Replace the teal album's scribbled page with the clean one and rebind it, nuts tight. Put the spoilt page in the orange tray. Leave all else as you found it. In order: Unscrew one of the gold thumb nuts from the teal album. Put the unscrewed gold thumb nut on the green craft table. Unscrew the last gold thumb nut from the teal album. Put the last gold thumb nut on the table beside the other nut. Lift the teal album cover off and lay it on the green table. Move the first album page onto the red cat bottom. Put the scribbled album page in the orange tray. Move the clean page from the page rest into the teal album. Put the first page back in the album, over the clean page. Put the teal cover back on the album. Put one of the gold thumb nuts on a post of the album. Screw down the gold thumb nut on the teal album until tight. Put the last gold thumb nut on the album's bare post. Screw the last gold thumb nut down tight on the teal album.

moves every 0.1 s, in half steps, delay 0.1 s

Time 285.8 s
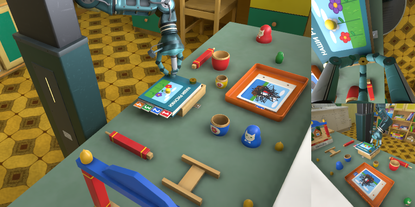C539 R504651482500600500489500599020t500482651i516509651m484509651e440573489

R500498500499618502500
R500498500502606501500t500509495i487493493m513492493
R500498500502568501500t500502499i497498499m503498499
R500498500502516501500t500499500i501500500m499500500
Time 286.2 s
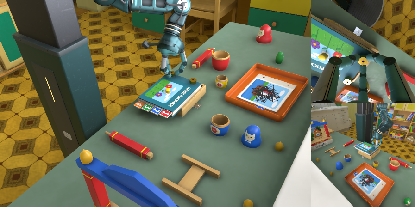C539 R504651481500600500569500572020t500481651i516509651m484509652e454572490

R500498500500452500500t500499500i501501500m499501500
R500500500500406500500t500498500i501501500m498501500
R497500501500386500500t500498500i501501500m498501500
R500500500500382500500t500496500i503502500m497502500
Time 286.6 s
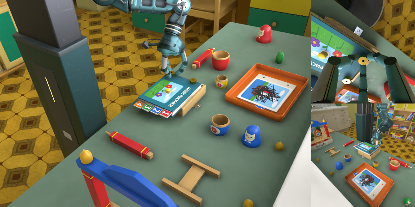C539 R504651482500600500537500593025t500479652i518511652m482510652e447573490

R500500500500382500500t500497500m497502500
R498500499500382500500t500497500i503502500m497502500
R498500499501382498500
R498500499501388498500t500502501i497498501m503498501
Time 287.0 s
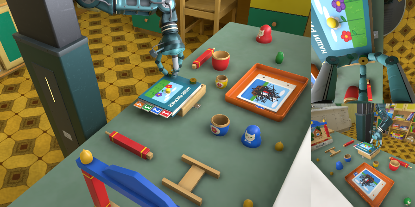C539 R504651482499600500464500593032t500476652i521512652m479512652e436573489

R497500501501404498500t500503501
R500500500501418498500t500504500i496498500m504498500
R500500500501430498500t500505500i495497499m504497499
R503500499501452498500t500502500i497498499
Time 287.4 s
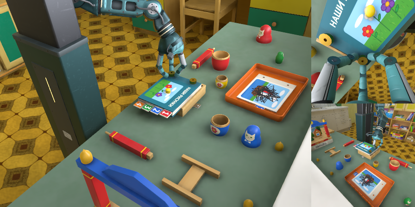C539 R504651482499600500412499548026t500478652i518511653m482511653e426572489

R501500498501476498500t500506498i490495496m509495496
R501500498500492500500t500512494i483490491m516491491
Rt500516492i478487487m522487487
Ri479488487m521488487
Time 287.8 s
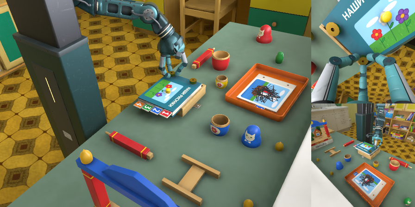C539 R504651482500600500404500527020t500482652i516509652m484509652e425571490

Rt500514493
R501498498500504500500
R500500500500528500500
R500500500500556500500
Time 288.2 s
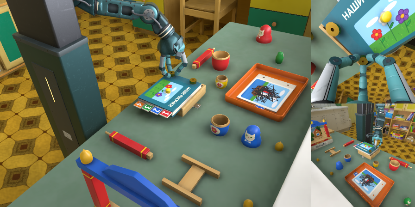C539 R504651482499600500404500528020t500482651i515509652m484509652e425571490

R500500500500572500500
R500500500500588500500
R500498500500606500500
R500498500498616499500
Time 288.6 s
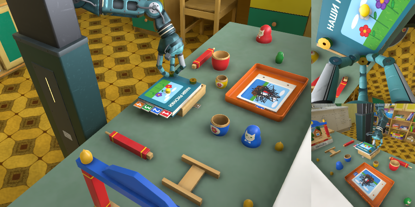C539 R504651482499600500427499569020t500482651i515509652m484509652e429572488

R502500501497618501500
R502498501499618502500
R502498501502618501500
R502498501500618500500
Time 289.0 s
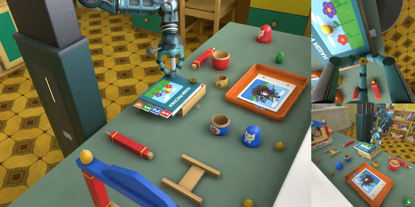C539 R504651481500600499501501600020t500482651i516509652m484509652e442573490

R502498501500616500500t500512494i483490490m517490490
R502498501501584503500t500505498i492496497m508496497
R500498500502544501500t500499500i500500501m500500501
Rt500499500i501500500m499500500
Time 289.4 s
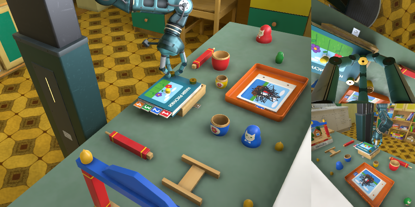C539 R504651481500600499571501570021t500481652i517510653m484509652e454572490

Rt500499499i501500499m499501499
Rt500499500i501501499m498501499
Rt500496500i504502499m496502499
Rt500495501i505503500m495503500
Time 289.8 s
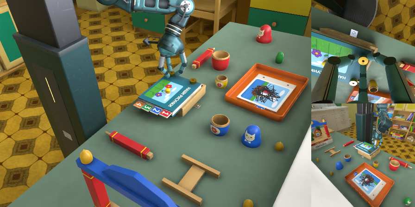C539 R504651481500600500573500568025t500479652i518510653m482510652e454572490

hold
R502502501i502501500
hold
hold
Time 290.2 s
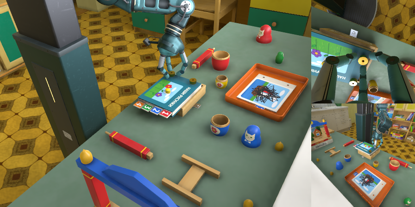C539 R504651481500600500573500568035t500475652i523513652m477513652e455572490

hold
R499500502500466500500
R500500500500430500500
R498500499500412500500t500499500
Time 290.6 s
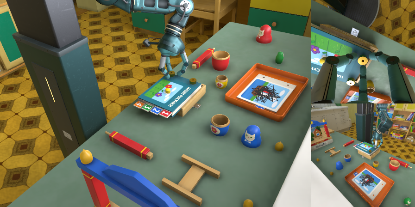C539 R504651482500600500556500583035t500474652i522513652m477513652e452572490

R498500499500412500500
R497500501500412500500
R500500500500410500500
R500500500500410500500
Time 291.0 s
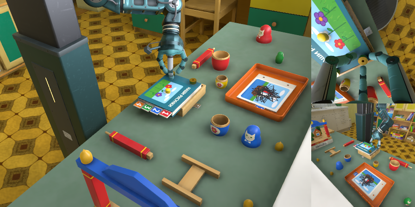C539 R504651482499600500504500600036t500474652i522513652m477513652e444573490

R500500500501416498500
R496500498501442498500
R495500497501472498500
hold
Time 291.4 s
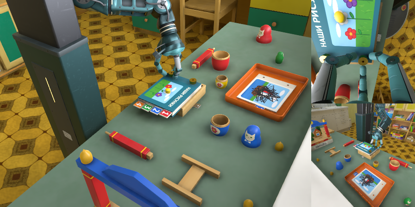C539 R504651481500600500454500589036t500473652i522513652m477513652e434573488

hold
hold
Rt500503500i498499500m502499500
Rt500508500i493496500m506496500
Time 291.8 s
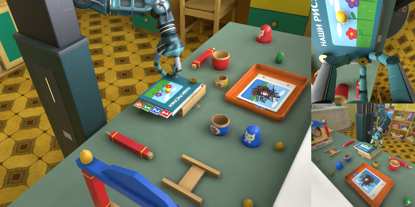C539 R504651481500600500454500589035t500474652i522513652m477513652e433573488

Rt500509500m507496500
Rt500507497i491495496m509495496
Rt500501500i499499500m500500501
Rt500502499i498499499m502499499
Rt500514495i486492493m515491493
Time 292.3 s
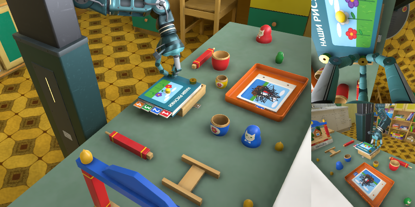C539 R504652481500600500454500589023t500480652i516509652m482511652e433573488

Rt500523488i474485483m528484482
R500500500500504500500t500520489i477487485m525486484
R499500502499528502500m524486485
R497500501499556502500t500520489i476486484m525485483
R497500501500572500500t500523487i473485481m528484480
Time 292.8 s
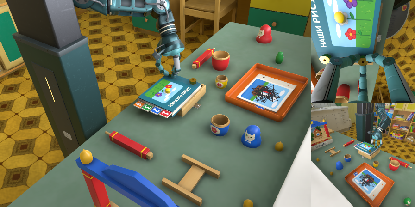C539 R504652481500600500460500592019t500482652i514508651m483510652e435573488

R500498500500574500500t500526485i471483478m531482477
R502498501500574500500t500527484i471483478m533481475
R503498499499574502500
R503498499499576502500
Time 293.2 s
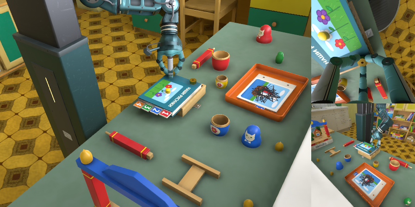C539 R503652482500600500516500599018t500483652i512507650m482510652e445573490

R505498498499576502500
R504498497500576500500i473485479
R504498497500572500500i472485478m535479473
R503498499500546500500
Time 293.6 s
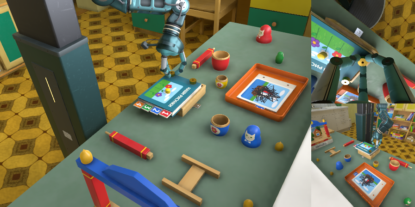C539 R503652482500600500563500578018t500483651i513508651m482510652e453572490

Ri471484478m533480475
R502498496500506500500i472485479m534480475
hold
Ri473486479m534479474
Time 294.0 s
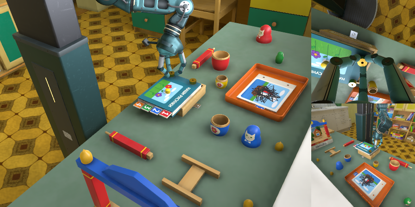C539 R503652482500600500573501568018t500483652i512507650m482511652e454572490

R504498495i473486480m534479474
Rt500515492i484492490m521487488
Rt500501499i498499499m502499499
Rt500499500i501500500m499500500
Rt500499500i501501500m499501500
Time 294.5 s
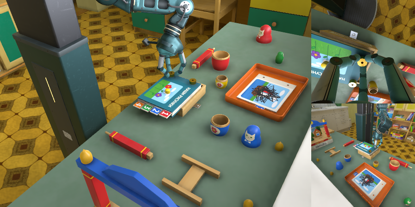C539 R503651482499600500573501568019t500482652i513507651m481511652e454572490

R504500497t500499500m499501500
Rt500498500i501500499m499501500
Rt500491500i508504500m494504500
Rt500491500i511506500
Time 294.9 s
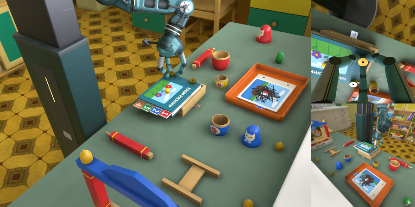C539 R503651481500600500574501567025t500480652i516509651m479512653e454572490

Ri510506501m497502500
Ri505503501
R500498500500496500500
R500492500500492500500
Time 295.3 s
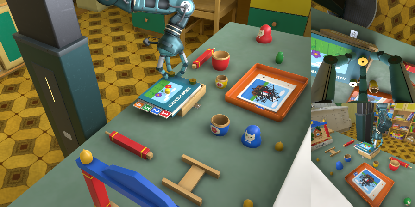C539 R503651481500600500574500567042t500472652i526515652m474515653e454572490

R500486500500484500500
R500476500500472500500
R502466501498466495500
R504454500497466488500
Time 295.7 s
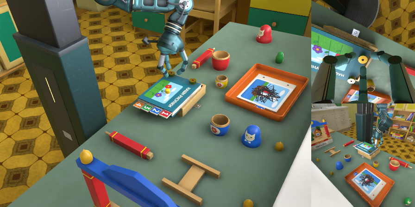C539 R504648481500600500563500578042t500471652i526515652m475515653e450572490

R510442498496472480500
R517430497494482471500
R521422497493490463500
R523418498493496459500
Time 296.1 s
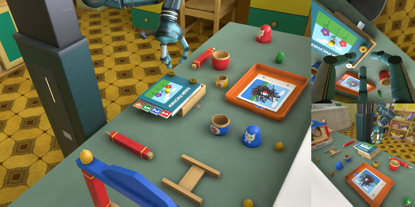C539 R506637481513599498549495587042t500471652i526515652m475515653e442573489

R523420498495500460500
R521428497495500464500
R517444497496500471500
R512462497497500479500
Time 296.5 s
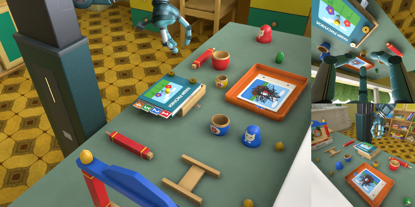C539 R511620481540592495545486588042t500471652i526515652m475515653e432572488

R507478499498500486500
R504490500
hold
hold
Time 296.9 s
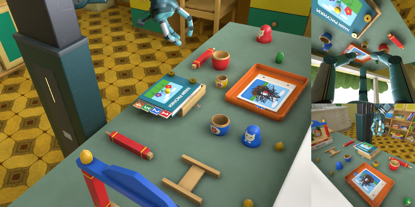C539 R513614480550587493543482589042t500471652i526515652m475515653e428572487

hold
hold
hold
hold
